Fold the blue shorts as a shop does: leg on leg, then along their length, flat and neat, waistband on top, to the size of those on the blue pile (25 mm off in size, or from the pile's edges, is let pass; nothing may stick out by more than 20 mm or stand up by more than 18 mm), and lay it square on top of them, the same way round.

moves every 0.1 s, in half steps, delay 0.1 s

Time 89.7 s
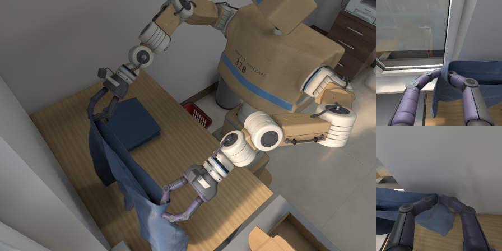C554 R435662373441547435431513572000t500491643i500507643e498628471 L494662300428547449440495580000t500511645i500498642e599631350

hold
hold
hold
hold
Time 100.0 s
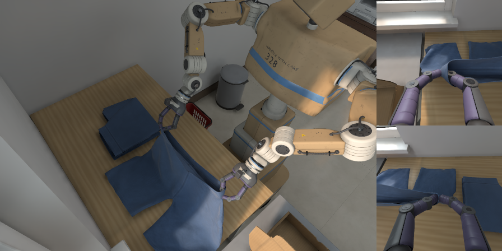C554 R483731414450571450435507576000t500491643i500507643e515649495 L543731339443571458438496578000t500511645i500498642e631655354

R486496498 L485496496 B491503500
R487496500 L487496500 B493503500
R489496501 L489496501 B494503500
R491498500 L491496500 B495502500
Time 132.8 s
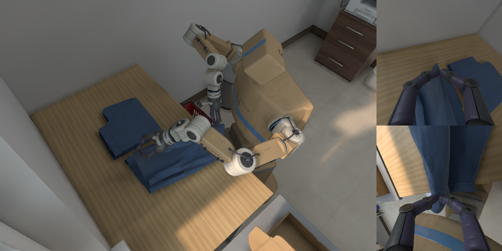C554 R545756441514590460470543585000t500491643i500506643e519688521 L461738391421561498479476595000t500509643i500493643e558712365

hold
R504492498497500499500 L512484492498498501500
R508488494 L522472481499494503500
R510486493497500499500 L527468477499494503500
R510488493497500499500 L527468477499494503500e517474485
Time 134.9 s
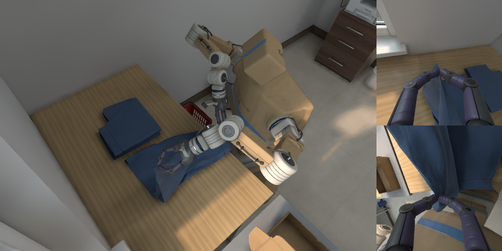C554 R551749433518587454469549582000t500491643i500506643e521687518 L485720364421558482463478591000t500509643i500493643e584691350

R505494497 L517490485499498498500
hold
hold
hold
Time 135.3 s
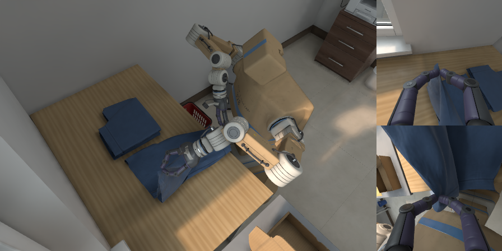C554 R552748432518587454469549581000t500491643i500506643e521686517 L488719360421559481462479590000t500509643i500493643e587691349

hold
hold
L502496504
R502498504
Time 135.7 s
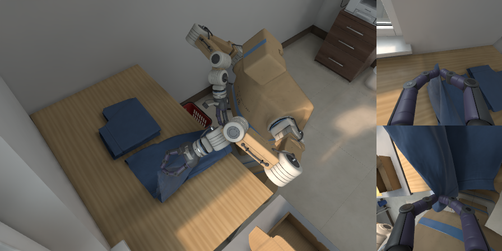C554 R552748432518587454469549581000t500491643i500506643e521686517 L488719360421559481462479590000t500509643i500493643e587691349

hold
L502496504
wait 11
L500498504
R499498507 L495506509
R497500512 L487514515
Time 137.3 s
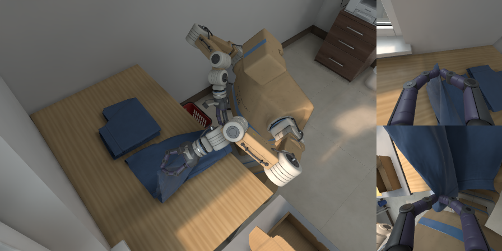C554 R552748432518587454469549581000t500491643i500506643e521686517 L488720361421559480462479590000t500509643i500493643e587691349

R496502515 L483518516503500501500
R498504514 L482520517
R497508512502498499500 L478526523
R492510512 L472532530501502502500
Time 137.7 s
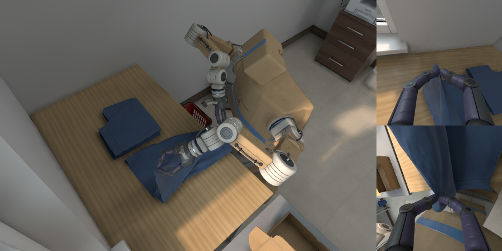C554 R551749435518587454469549581000t500491643i500506643e520687519 L484725364421559481462478590000t500509643i500493643e584692350

R491512515504498500500 L469536532503502501500
R491512515504496500500 L469536532
R491514515505494502500 L473534532503502501500
R491516515505496502500 L477536535
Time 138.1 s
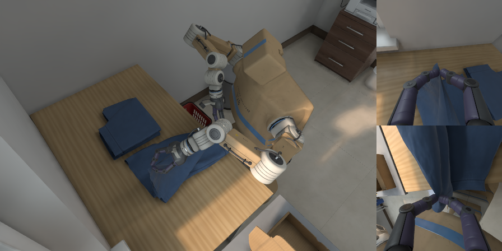C554 R549753437519588457467547582000t500491643i500506643e519688520 L477733370421559483463476590000t500509643i500493643e577695353

R491518515505496502500 L478536534503502501500
R491518518505494502500 L478536534503504501500
R491518518506494504500 L476536533
R491516518506494504500 L477536535503504501500
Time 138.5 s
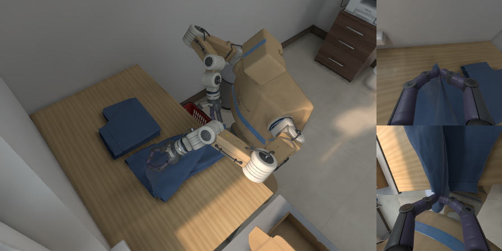C554 R547756440519590461463544582000t500491643i500506643e518690521 L472740376421559485464474590000t500509643i500493643e571699355

R491516518506494504500 L478534534
R491518515505494502500 L478534534503504501500
R491518515505494502500 L478534532
R490518516505496502500 L476536533503504501500
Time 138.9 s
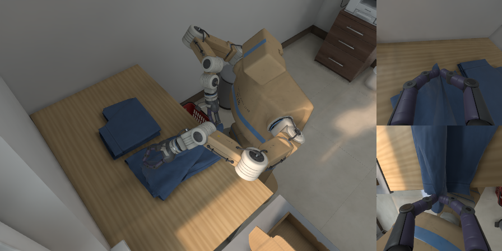C554 R544761443519592466458539582000t500491643i500506643e517691521 L466749384420559488467473590000t500509643i500493643e566704359

R490516516506496504500 L477536535
R491516515506494504500 L478536532503502501500
R493518514504494505500 L479532532501504502500
R494520511504494505500 L479532532501504502500
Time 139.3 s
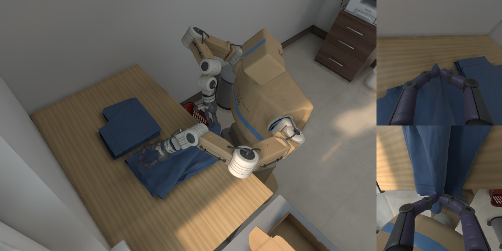C554 R542765446518594471454534582000t500491643i500506643e517692520 L460758391420559491468471590000t500509643i500493643e560708364

R494520511506494504500 L479532532501504502500
R494520511506494504500 L480532529
R494520511504494505500 L480532529503502501500
R494520511504494505500 L479530532503504501500
